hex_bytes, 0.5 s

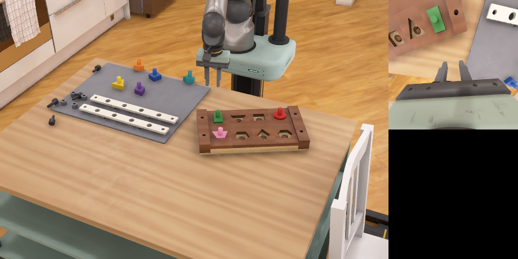R 52 978 1574, 0 100 0, -98 0 19, 28. Camera 1098, -1 60 80, 100 1 0

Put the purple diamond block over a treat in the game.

6D9DAE806800800800BE7
